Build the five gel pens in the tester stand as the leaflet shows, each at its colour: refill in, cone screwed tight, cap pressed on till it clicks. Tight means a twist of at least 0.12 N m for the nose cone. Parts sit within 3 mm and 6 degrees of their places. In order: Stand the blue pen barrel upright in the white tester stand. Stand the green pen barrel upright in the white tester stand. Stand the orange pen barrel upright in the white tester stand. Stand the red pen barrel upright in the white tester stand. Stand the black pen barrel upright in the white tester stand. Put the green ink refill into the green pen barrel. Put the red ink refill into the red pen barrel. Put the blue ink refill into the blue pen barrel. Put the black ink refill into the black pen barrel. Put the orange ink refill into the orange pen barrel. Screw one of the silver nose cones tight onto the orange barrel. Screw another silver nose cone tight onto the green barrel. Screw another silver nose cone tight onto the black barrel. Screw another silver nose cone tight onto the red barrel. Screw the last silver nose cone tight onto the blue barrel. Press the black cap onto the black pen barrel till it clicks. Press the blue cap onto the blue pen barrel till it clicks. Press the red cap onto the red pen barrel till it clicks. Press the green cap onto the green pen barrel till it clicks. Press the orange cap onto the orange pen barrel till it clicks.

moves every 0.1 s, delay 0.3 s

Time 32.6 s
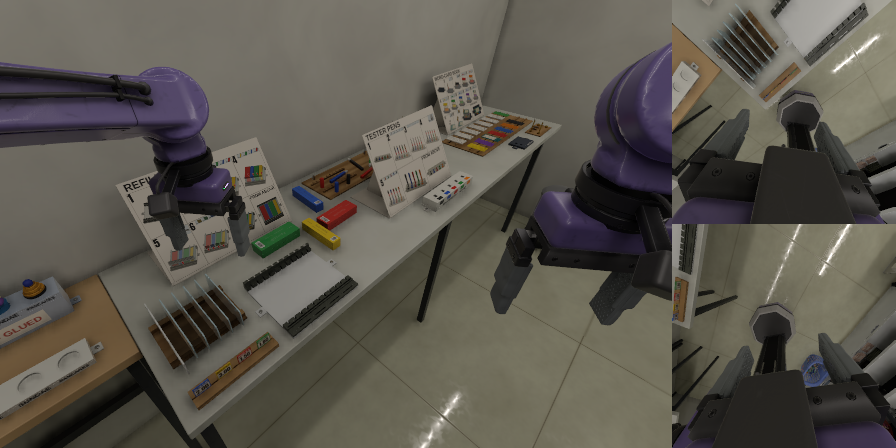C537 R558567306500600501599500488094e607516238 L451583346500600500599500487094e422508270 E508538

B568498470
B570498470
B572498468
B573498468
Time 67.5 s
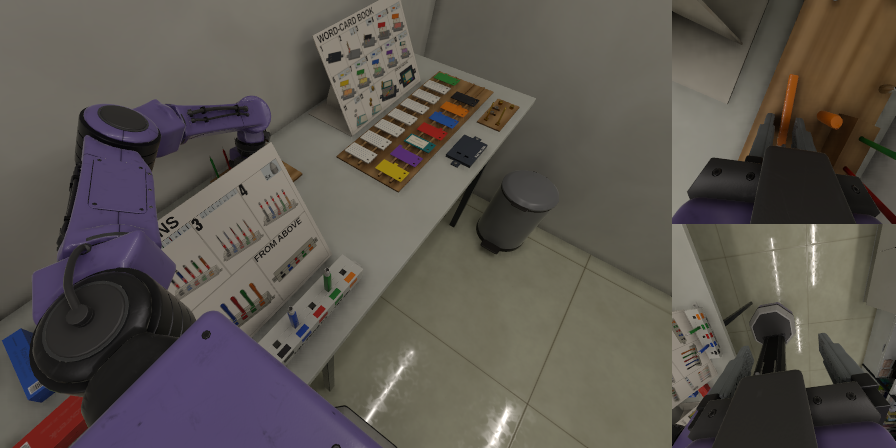C553 R587563274500600500581500442094e598511191 L443660394486594469409500542028e424571341 E536554

L501486501
L505473503501499501500
L520465510505496505500
L536465517509492510500e519488508
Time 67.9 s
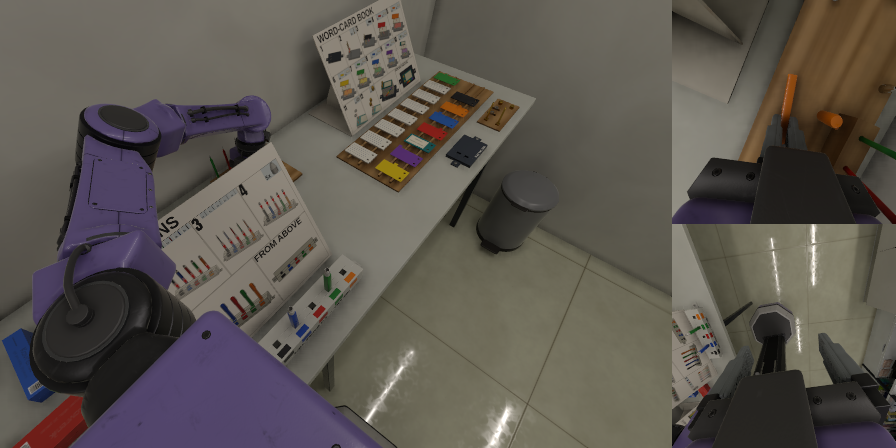C553 R587563274500600500581500442094e598511191 L443660394486594469409500542011e424571341 E536554

L550465522513489514500
L556465522515487515500
L560464520518486515500
L560466515520485515500
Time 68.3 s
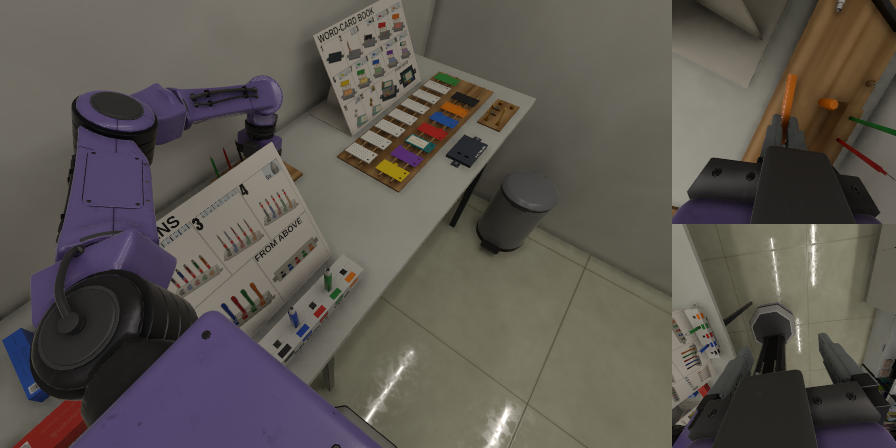C553 R587562274500600500581500442094e598511191 L452648398480595475407490536011e426566342 E536554

L562468508522485515500
L563470501523484514500
L563473492525484513500e551480497
L562477483527484513500e550482493
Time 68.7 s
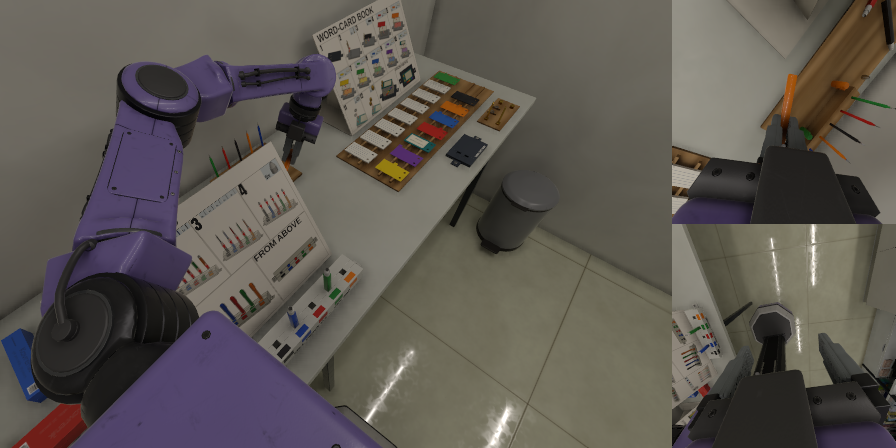C553 R587562274500600500581500442094e597511191 L473635405465593492407466514011e442559345 E536554

L558483472528485511500
L553487462529486510500
L544493451529487508500
L535498443530487507500e545478477
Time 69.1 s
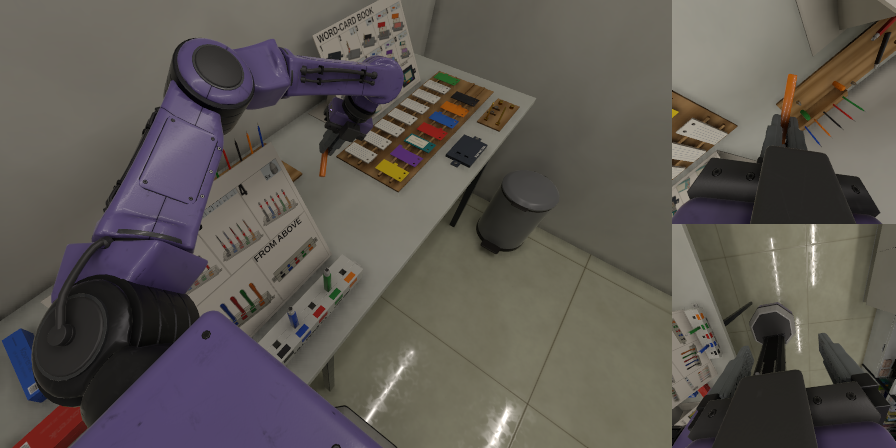C553 R587563274500600500581500442094e597511191 L496626402449585512415451482011e461552345 E536554

L524503438530488506500e543480474
L514507434530489505500e544481469
L503509433529491504500e544482465
L494511432529492502500e544485461
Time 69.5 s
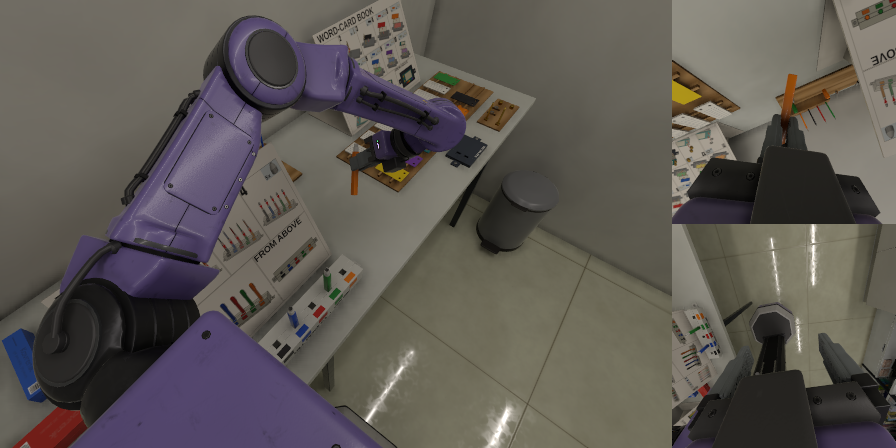C553 R587563274500600500581500442094e597511191 L512624384437571533425456451011e478543338 E536554

L487512434527493501500e543490458
L482513437525494501500e540496458
L479513444522496501500e531503468
L480512452518497500500e522509480
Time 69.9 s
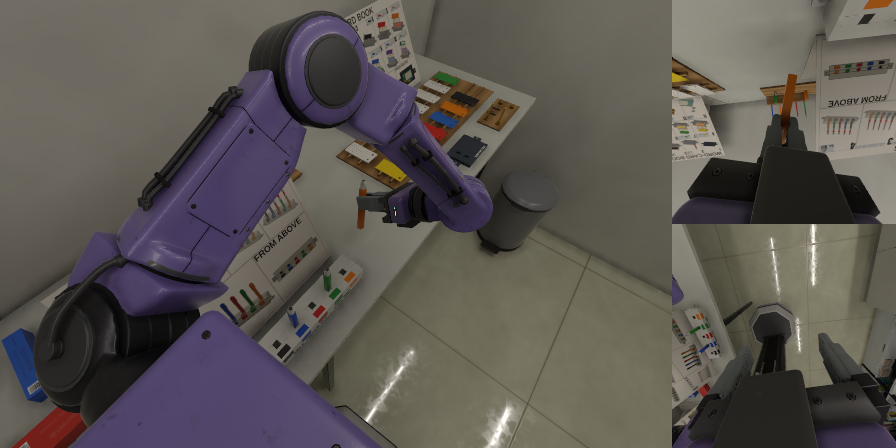C553 R587562274500600500581500442094e597511191 L513627360430552549432476430011e494537326 E536554

L483513464513498500500e513512493
L488513475508498500500e508515501
L493510486504499500500
hold
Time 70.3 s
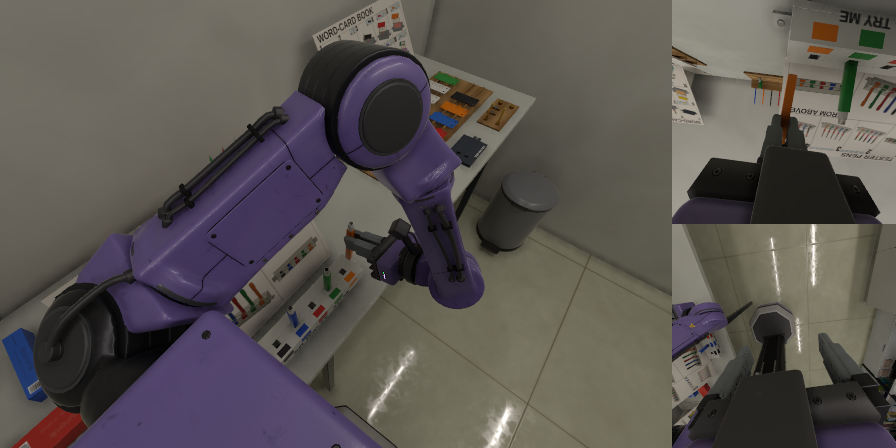C553 R587562274500600500581500442094e597511191 L506631340428537559436496424011e506536314 E536554

hold
hold
hold
hold
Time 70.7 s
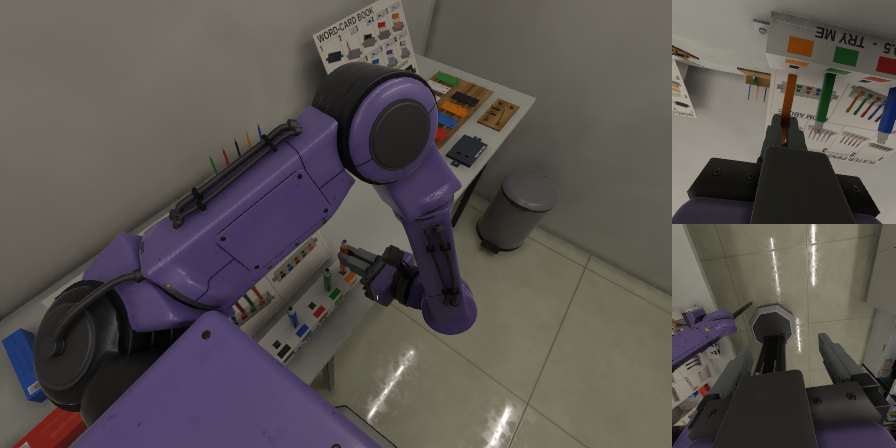C553 R587563274500600500581500442094e597511191 L504634335427534560437500423011e508541314 E536554

L499502501e498503505
L499504501e497506508
L499506501e496508510
L499506501e497508509
L499506501
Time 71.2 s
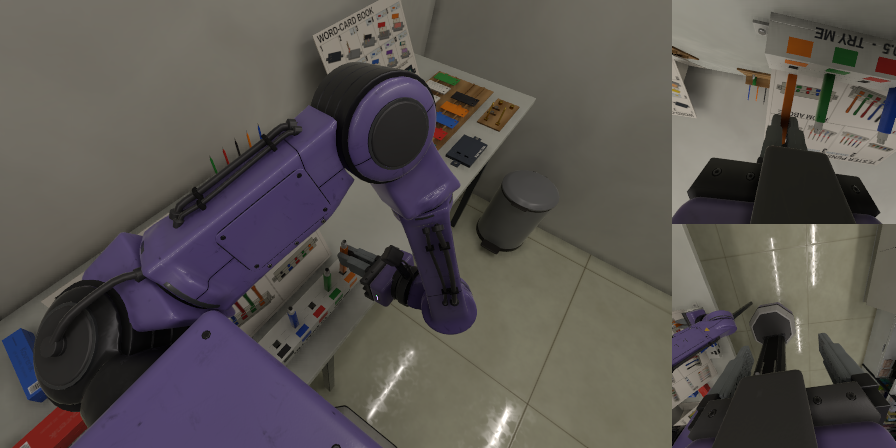C553 R587563274500600500581500442094e598511191 L504635335427534560437500423011e508541314 E536554

L500506500
L500507500
L500507500
L499506500
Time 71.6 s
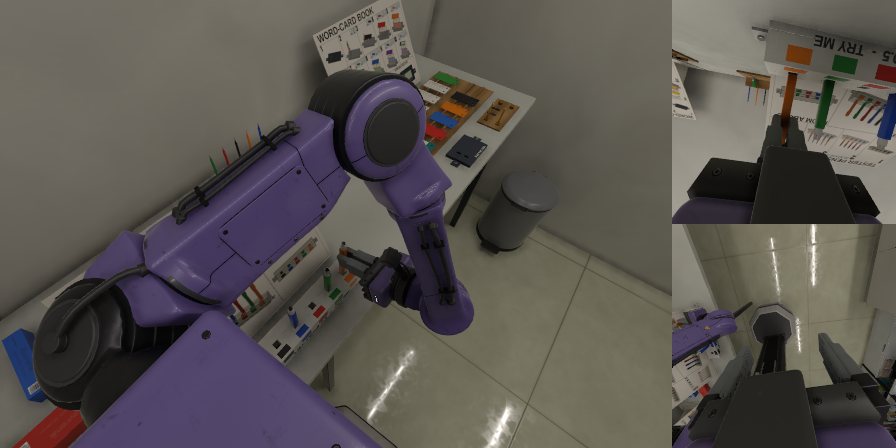C553 R587563274500600500581500442094e598511191 L504637335427534560437500423011e507544317 E536554

L499506500
L499506500
L500506500
L500506500500500500500
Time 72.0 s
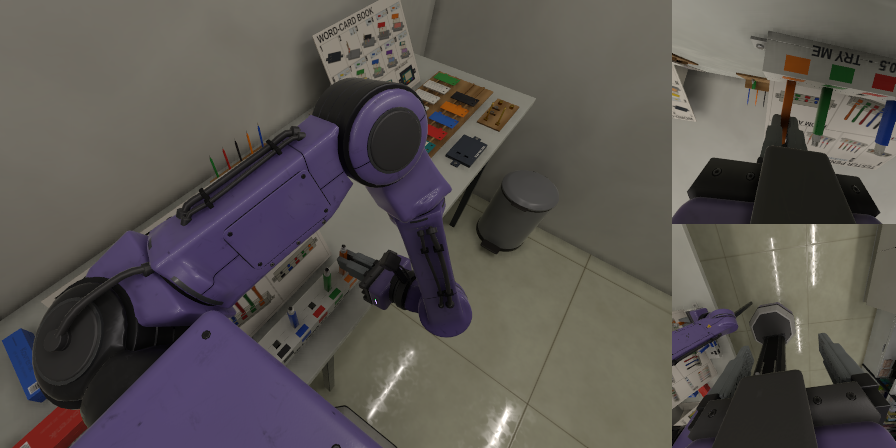C553 R587563274500600500581500442094e598511191 L504639335427534560437500423011e508546317 E536554

L500506501
L500506500
L500506500
L499506500
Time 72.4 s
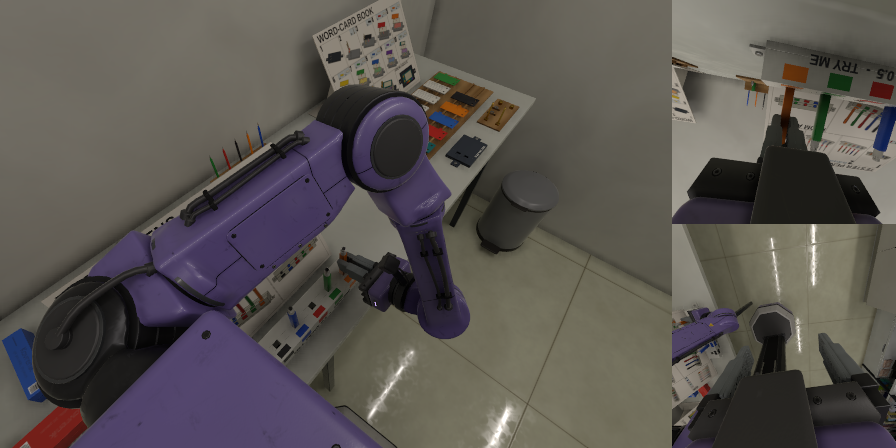C553 R587563274500600500581500442094e598511191 L504642335427534560437500423011e509548317 E536554

L500506500
hold
L500502500
hold
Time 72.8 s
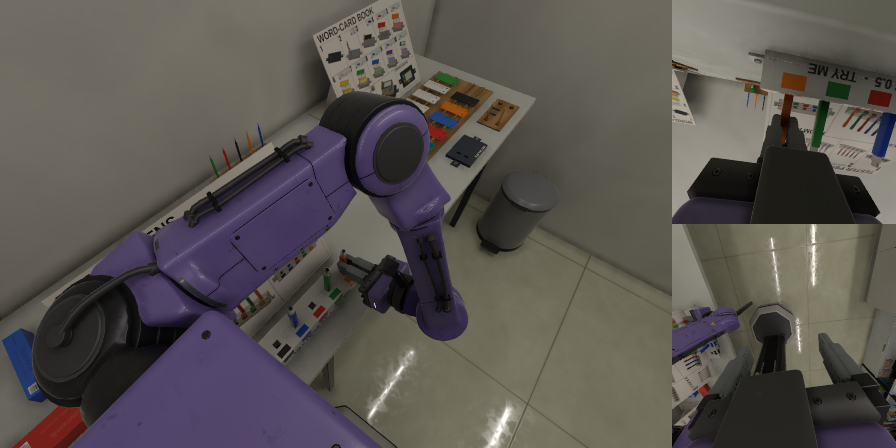C553 R587563274500600500581500442094e598511191 L504644335427534560437500423011e509550317 E536554

hold
L499500500500500500517
hold
hold
L500500500
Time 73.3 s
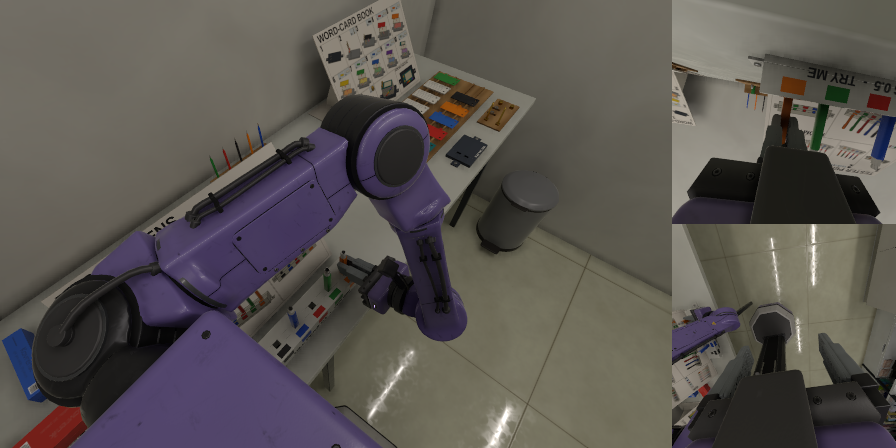C553 R587563274500600500581500442094e598511191 L504645335427534560437500423011e510551317 E536554

L500492500e496493502
L500478500e493483501
L496461501500496497500e483464502
L489448503499490493500e469448505
L480440505499483488500e452439508
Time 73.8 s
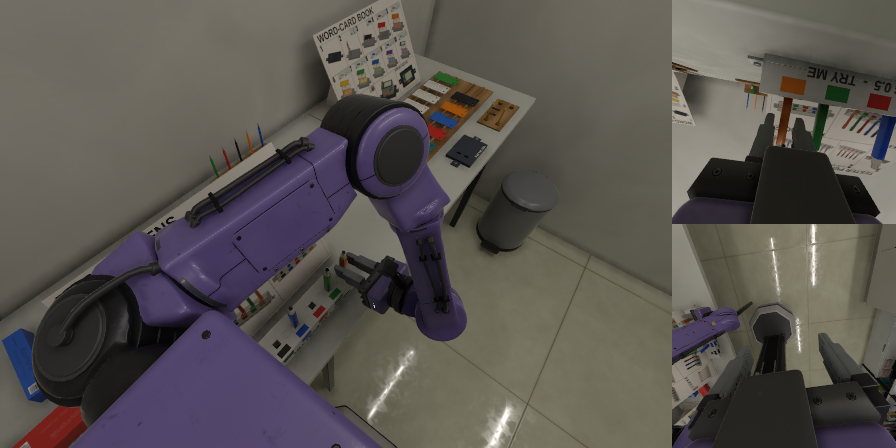C553 R587563274500600500581500442094e598511191 L504644335427534560437500423028e509550318 E536554

L474437506499477485500e439438507
L469437507499472483500e430442503
L467437508499468483500e426449497
L464439509499466485500e426458490
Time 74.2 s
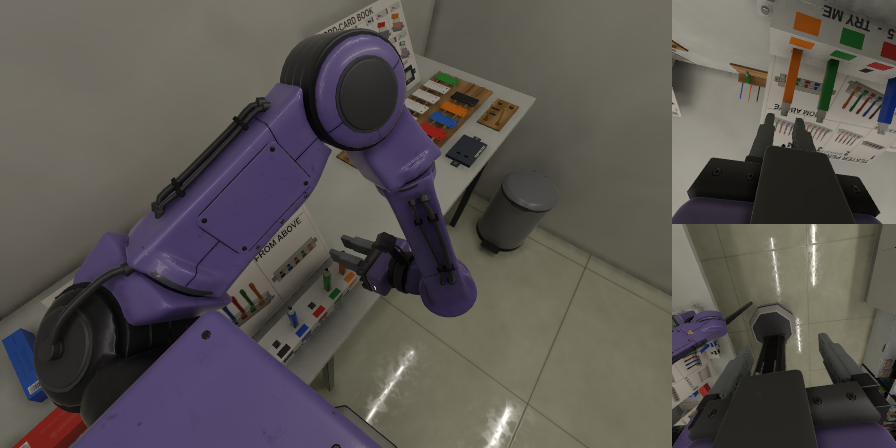C553 R587563274500600500581500442094e597511191 L500627336425540552445504417028e499534320 E536554

L461441510499464486500e430466484
L458445511498462488500e437474480
L455448513498461490500e446480478
L450454515497461492500e457487479
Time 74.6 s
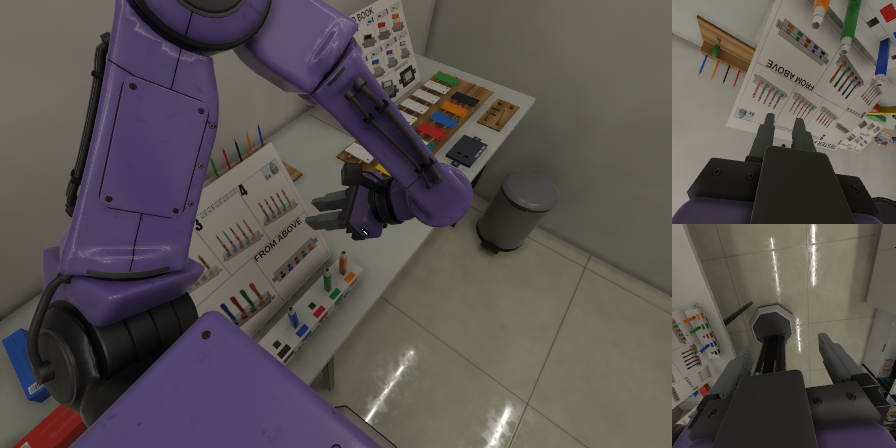C553 R587563274500600500581500442094e598511191 L489604339422558522481511403028e472514319 E536554

L446461518497461495500e467491483
L442474521496461497500e476498492
L439489523495462499500e482505504
L439507523494465500500e486513517
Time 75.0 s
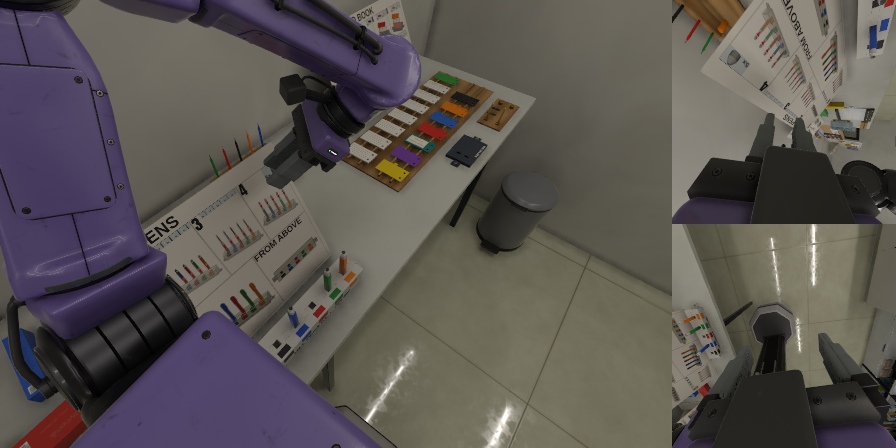C553 R587562274500600500581500442094e598511191 L473585344429569484529508405028e451506312 E536554

L442525522494467502500e487521529
L448541520494473503500e485529536
L455553518495480503500e482535538
L462561515497488502500e479540535
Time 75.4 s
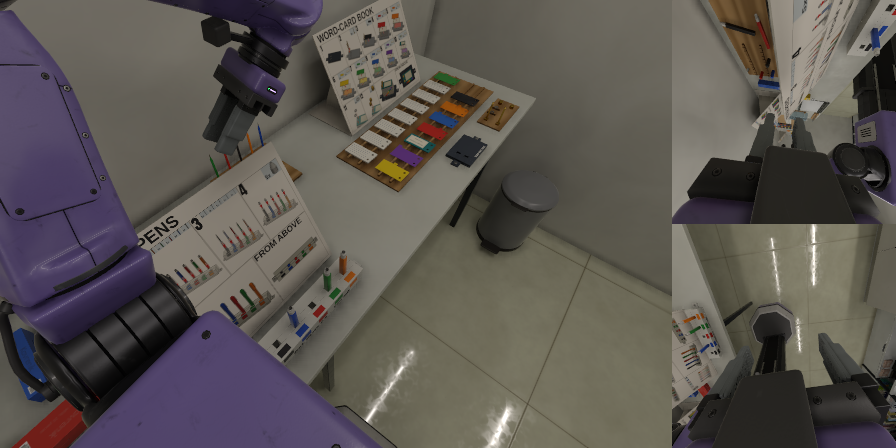C553 R587562274500600500581500442094e598511191 L451580351448570450570501428028e442507312 E536554

L467566513499494502500e478542531
L471569512e479545528
L475571511e482547526
L478572509e486548523
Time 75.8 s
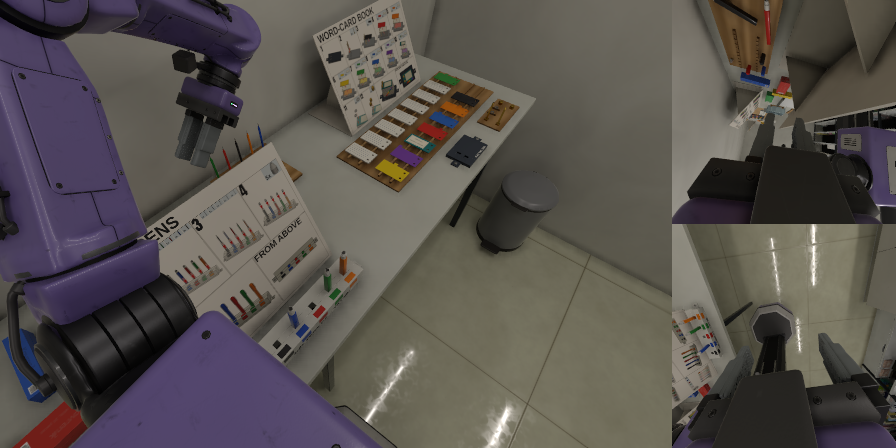C553 R587563274500600500581500442094e598511190 L435597358463564433587498451028e436519325 E536554

L481572508e492548521
L484568506e497546518
L487561505e502543516
L489551502e501535510
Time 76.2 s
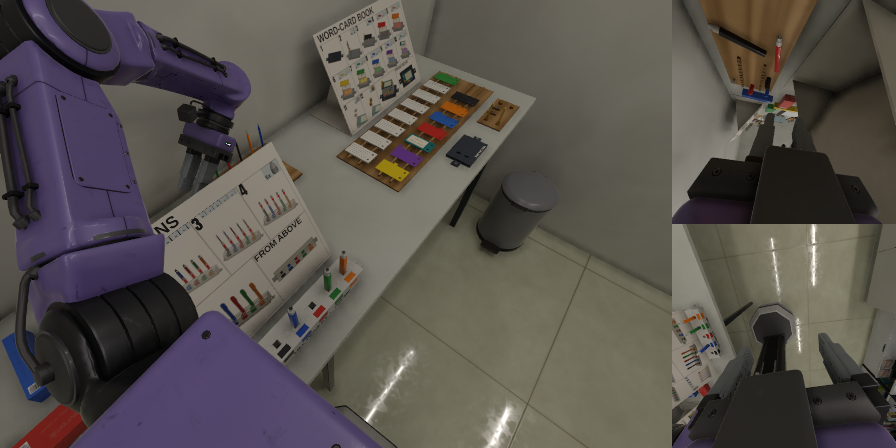C553 R587562274500600500581500442094e598511191 L425622362464563431588499453028e430536335 E536554

L490540498
L492528496
hold
L498505499
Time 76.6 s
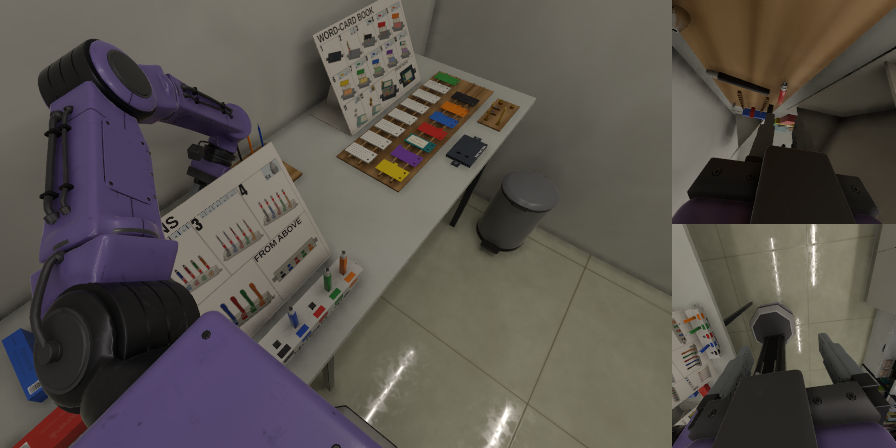C553 R587562274500600500581500442094e598511190 L421645363464563431588499452028e430552341 E536554

hold
hold
L497505494501500500500
L494511487
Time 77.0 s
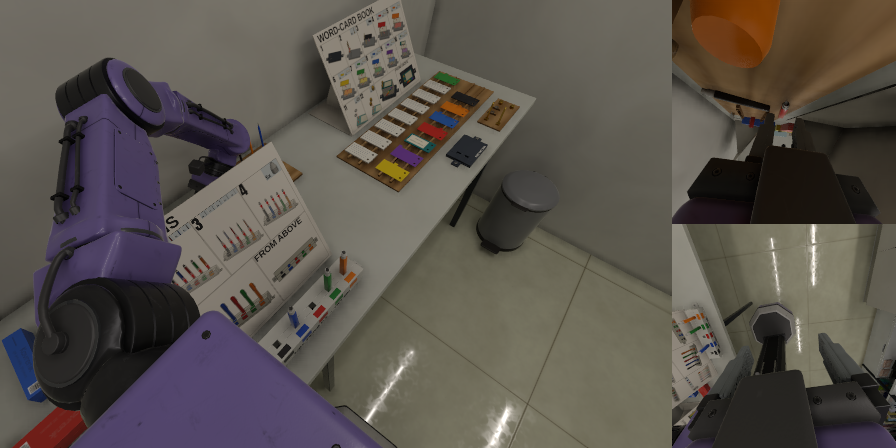C553 R587562274500600500581500442094e598511191 L419652362463564432588500452028e430556342 E536554

L492515483
L491516483
L493513487
L495509491
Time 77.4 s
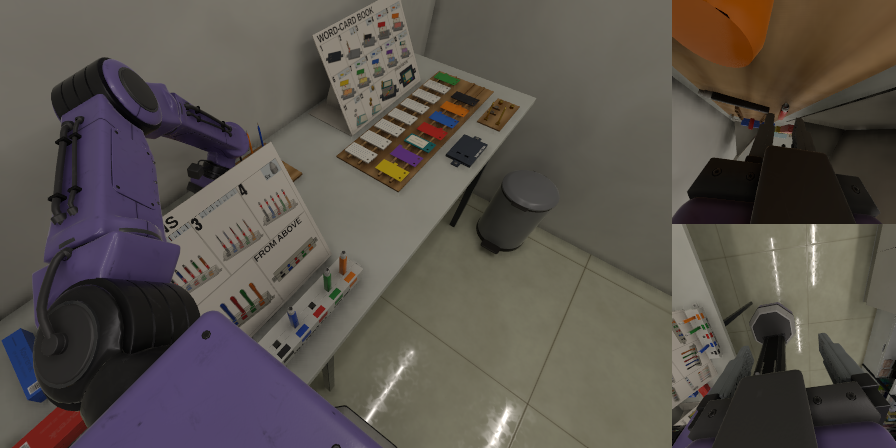C553 R587562274500600500581500442094e598511191 L418654360463564433588500452028e429556341 E536554

L498504495
hold
hold
hold
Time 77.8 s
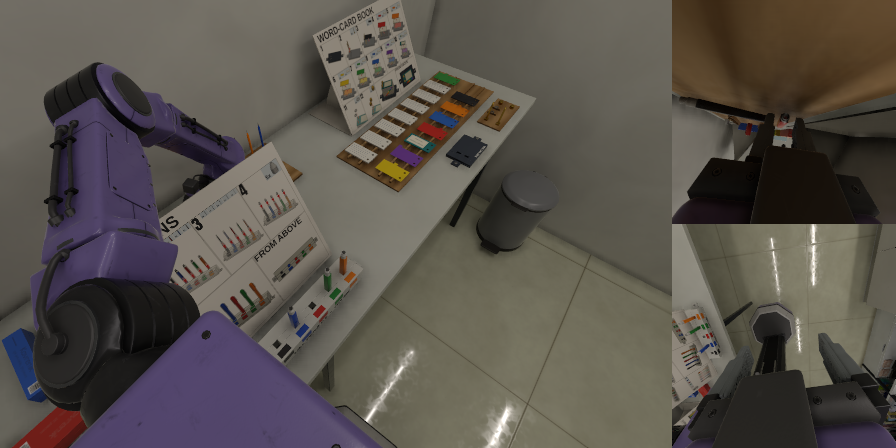C553 R587562274500600500581500442094e598511191 L415658355463564433588500452028e427557341 E536554

L500500500501500500472
hold
hold
hold
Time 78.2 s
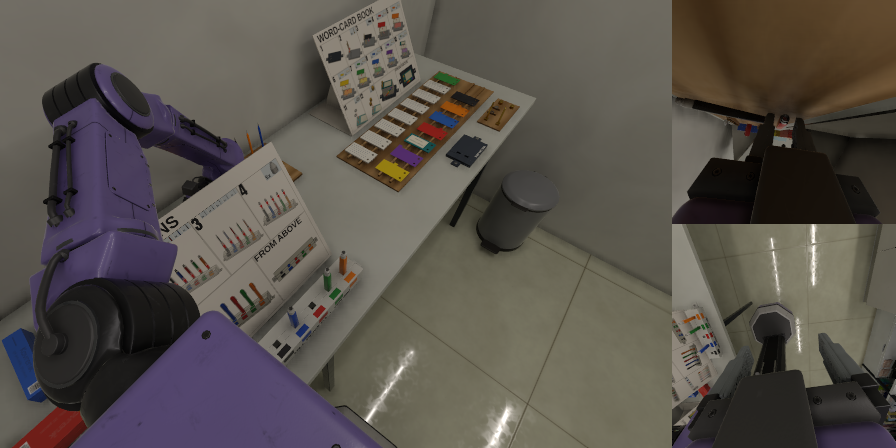C553 R587562274500600500581500442094e598511191 L415659355463564433588500452026e426557341 E536554

L500492500
L500478500e492485494
L501459500e488471488
L501443498499500500500e490461484
L503432497e496453481
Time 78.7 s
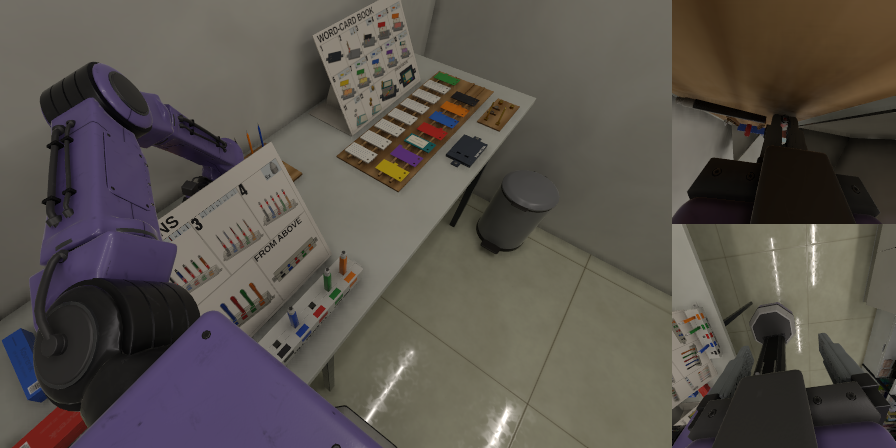C553 R587562274500600500581500442094e598511191 L415658355463565433588500452011e426556340 E536554

L505427496e503449478
L508425495e509448476
L511424493e513449474
L516425490e526448473
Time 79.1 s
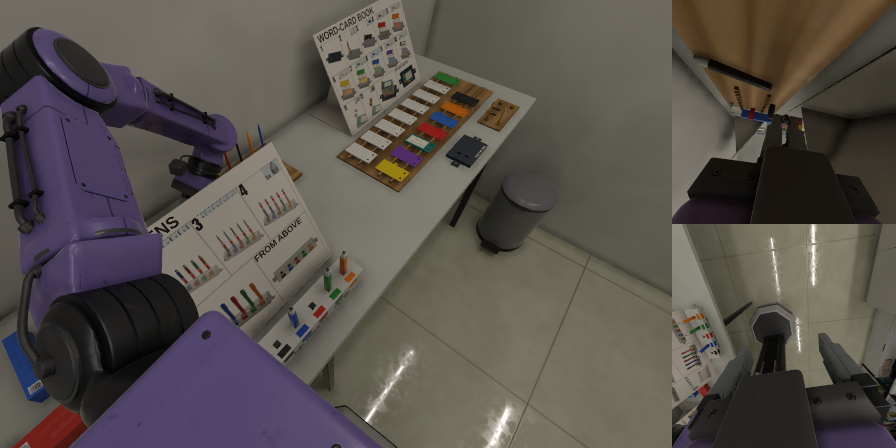C553 R587563274500600500581500442094e598511191 L415640355464566434588500452011e422543335 E536554

L521427488e546446472
L525432486497505496500e556450470
L530439485493513488500e552458468
L532449483489520480500e541468467
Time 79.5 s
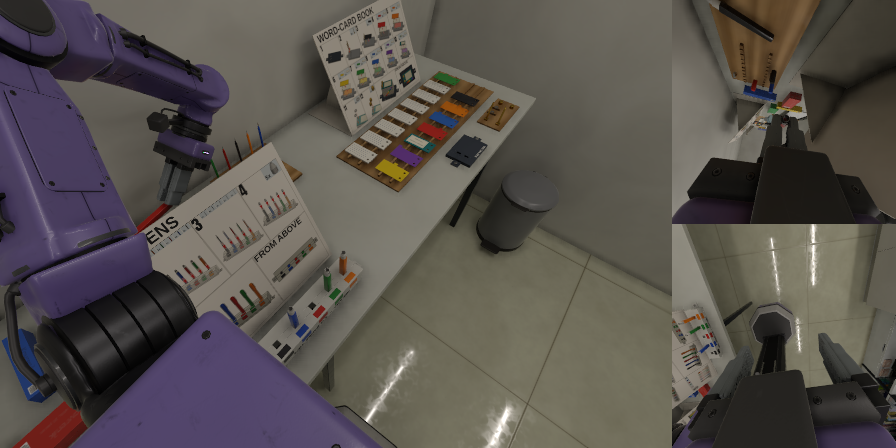C553 R587563274500600500581500442094e598511191 L419613352463566434588500452011e426524325 E536554

L533458482487525476500e534475469
L533467482486527474500e531480470
L535474482486528474500e529484472
L536481481486528474500e528488474
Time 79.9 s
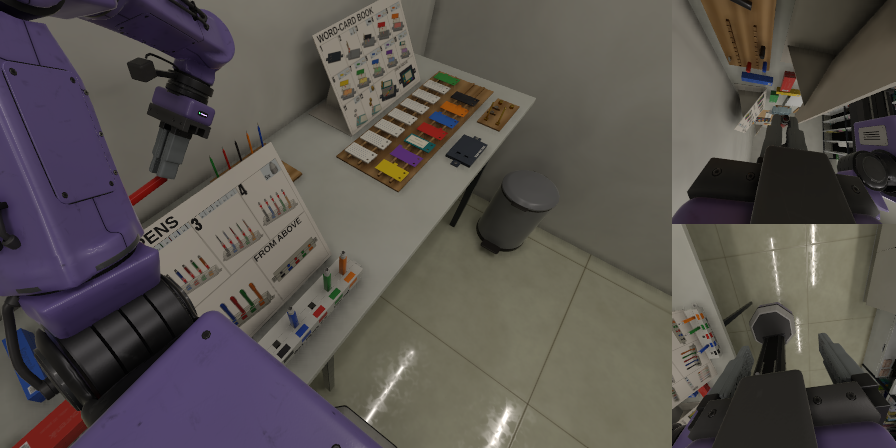C553 R587563274500600500581500442094e597511191 L429591347462566435579487441011e443508313 E536554

L538486481486528474500e527491476
L537492481486528474500e527493478
L537497481486529475500e526495480
L536502482486529475500e525497481
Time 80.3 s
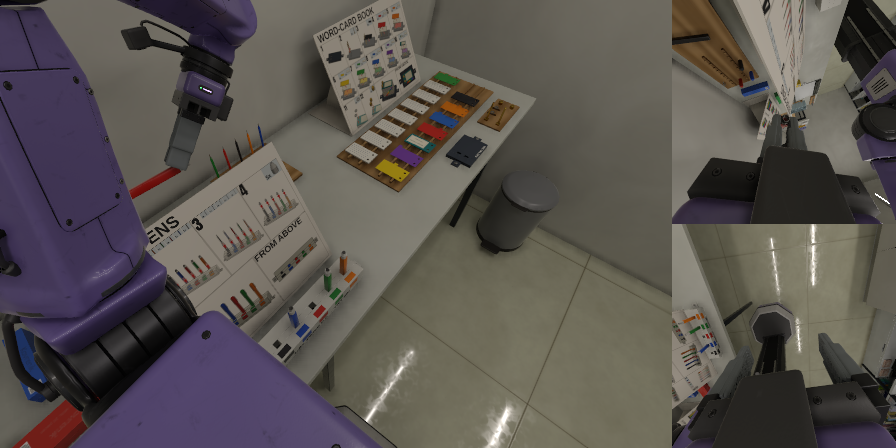C553 R587563274500600500581500442094e598511191 L441580340462568437546455423011e454501303 E536554

L536506482487529475500e522499484
L535511483486529475500e508499491
L533514483486529476500
L531518484486529476500
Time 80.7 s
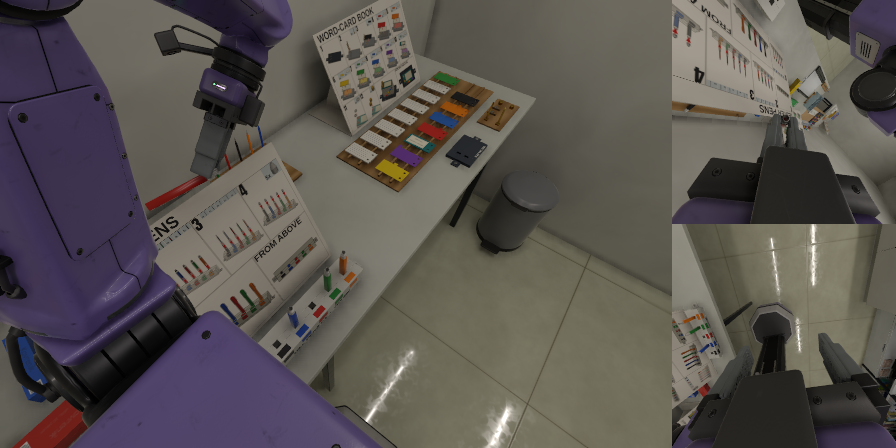C553 R587563274500600500581500442094e598511191 L454578334461569440499434425011e463499295 E536554

L529521485486529476500
L529523486487530476500
L528526486487530477500
L527528486487530477500e477512532
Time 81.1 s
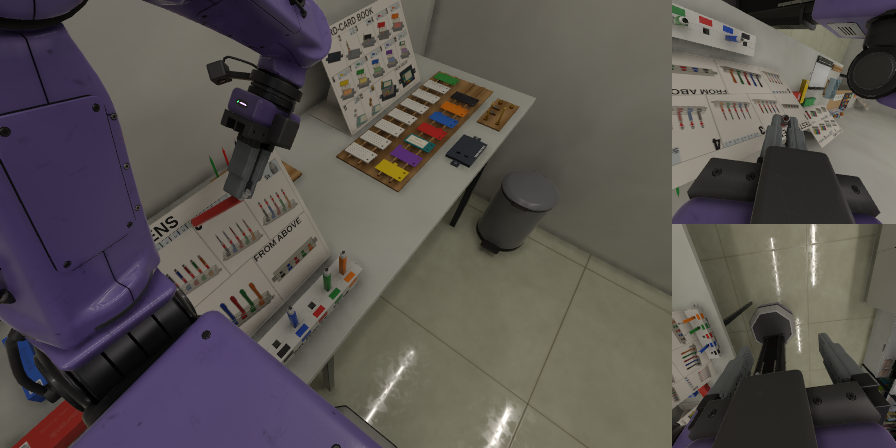C553 R587563274500600500581500442094e597511191 L467583328460571442454430446011e463499294 E536554

L525531487486530477500
L523534489486530477500
L521537490486530478500
L519540491487530478500
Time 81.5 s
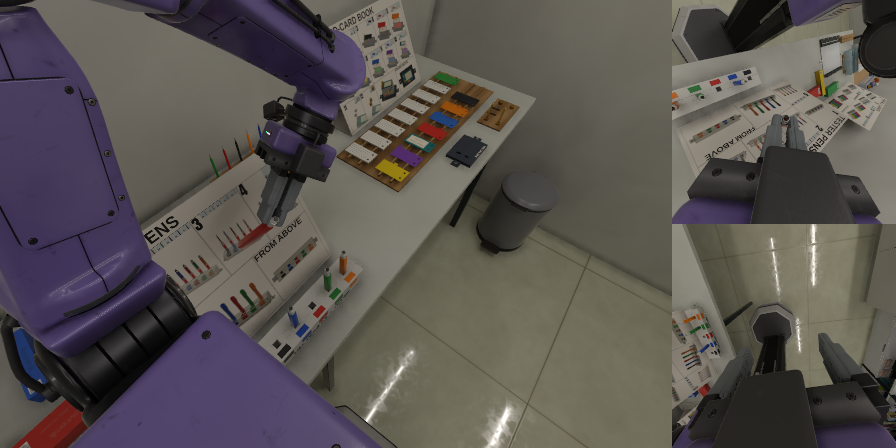C553 R587562274500600500581500442094e598511191 L477592322459573445421442482011e455501302 E536554

L516543492487530479500
L513543494488528480500
L509542496489525482500
L506539498491520485500
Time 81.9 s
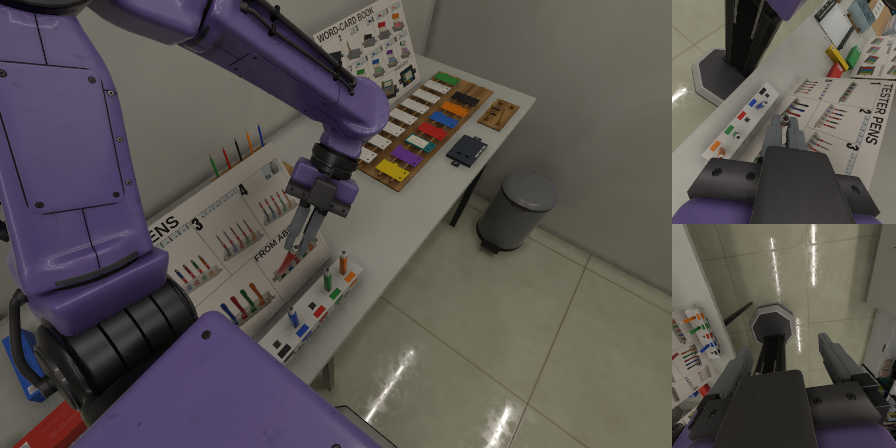C553 R587562274500600500581500442094e598511191 L485605318459575448409467524011e452509317 E536554

L503535499493515489500
L501526499496509494500
L500514500499505497500
hold
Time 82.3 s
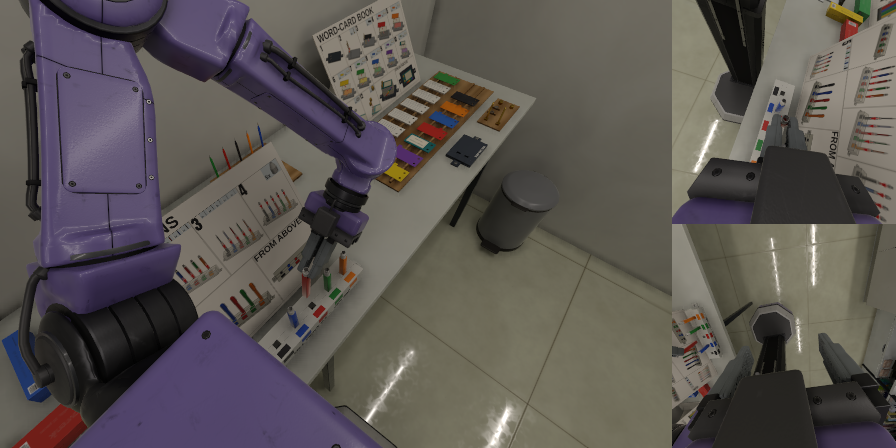C553 R587562274500600500581500442094e598511191 L489621317459576450418493556011e452521329 E536554

hold
hold
hold
L500501500
